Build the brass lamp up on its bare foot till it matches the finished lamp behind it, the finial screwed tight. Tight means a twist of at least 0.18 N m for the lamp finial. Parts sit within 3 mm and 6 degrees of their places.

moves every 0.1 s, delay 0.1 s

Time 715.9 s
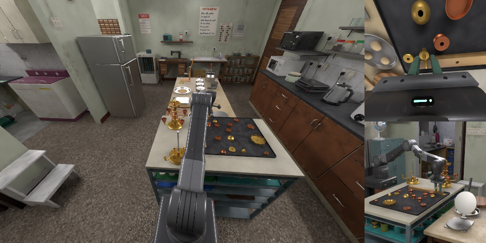C538 R549663465488599501493500400027e523574383

R500499499500500500472
hold
hold
hold
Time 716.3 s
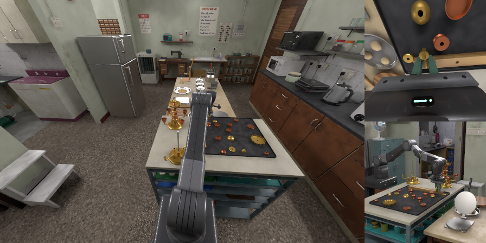C538 R549663465488599501493500400009e523574383

hold
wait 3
R500482499
R499464499500501500500
R497452496501505500500
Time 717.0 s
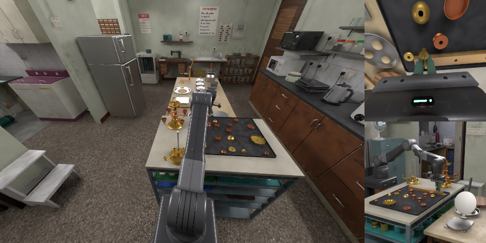C538 R549658464488599501493500400008e523573382

R493452492500510500500
R487463485500520500500
R481479479500530500500
R479491476500534500500
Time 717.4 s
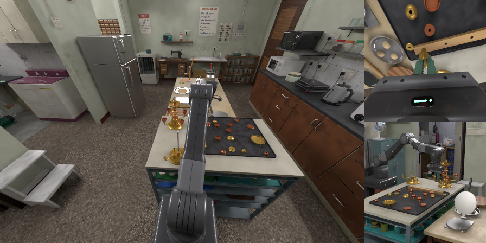C538 R546641460489599504470500405008e521560375

R479498476500535500500
R480501476500535500500
R480501476500535500500
R479501476499535500500
